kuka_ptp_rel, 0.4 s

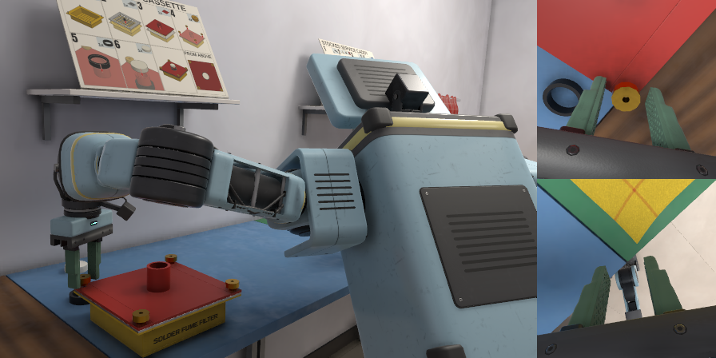R joints 132 51 -87 130 -80 94 -96, 397 -199 91, 0 -1 -100, -9 -100 1, 35. L joints 96 128 -71 108 105 -83 -146, 201 653 90, -1 0 -100, -78 62 1, 41. Torso joints 304. Base. Camera -659 612 410, 93 -34 -15, -34 -94 4

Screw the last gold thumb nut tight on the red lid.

L: PTP_REL {A1 -4.43, A2 0.79, A3 1.09, A4 -0.44, A5 2.43, A6 2.93, A7 33.74}
